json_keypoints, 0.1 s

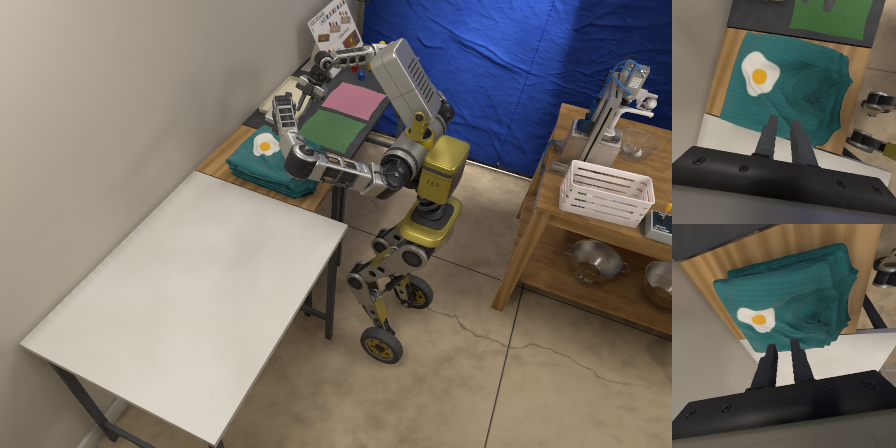R 541 -39 264, 23 38 -90, -96 -6 -27, 19. L 522 132 262, 30 -33 -90, -95 -15 -27, 19. Base. Camera -376 1350 1385, 32 -61 -73, -86 -51 4
{"right": {"points": [513.9, -85.1, 371.0, 560.1, -38.1, 268.8, 522.3, -40.2, 258.3]}, "left": {"points": [485.7, 171.6, 369.4, 503.3, 129.4, 256.8, 540.7, 135.4, 267.2]}, "base": [0.0, 0.0, 0.000]}

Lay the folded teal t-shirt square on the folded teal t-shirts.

{"right": {"points": [499.2, -84.9, 366.4, 549.9, -41.4, 264.8, 512.5, -43.3, 252.9]}, "left": {"points": [471.4, 169.7, 365.2, 493.6, 131.0, 252.1, 530.4, 137.0, 264.1]}, "base": [-0.1, 0.0, 0.000]}
